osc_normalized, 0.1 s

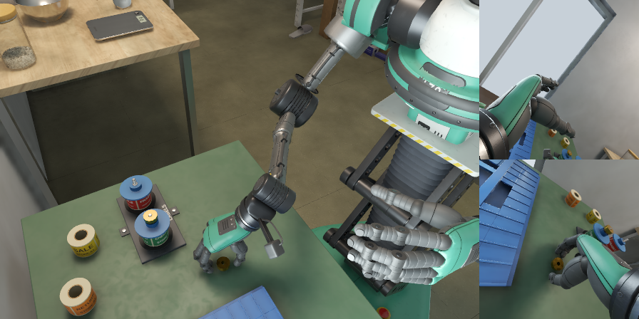R 571 -86 15, 0 2 -100, 87 -49 -1, 44, tips 15 18 124, 24 76 125, 6 77 125, -10 40 66, -21 39 60. L 497 140 377, 41 -91 -2, -86 -38 -34, 96, tips 15 12 123, 21 -106 124, 4 -106 125, -13 -107 122, -28 -104 102. Camera 796 263 749, -43 -56 -71, -79 61 0

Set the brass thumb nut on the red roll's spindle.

[-0.001, -0.002, 0.003, 0.000, 0.000, 0.000, 0.28, 0.000, 0.000, 0.000, 0.000, 0.000, 0.000, 0.000, 0.000, 0.000, 0.000, 0.000, 0.000, 0.000, 0.000, 0.000, 0.000, 0.000, 0.000, 0.000, 0.000, 0.000, -1.00, 0.000, 0.000, 0.000, 0.000, 0.000, 0.000, 0.000, 0.000, 0.000, 0.000, 0.000, 0.000, 0.000, 0.000, 0.000]
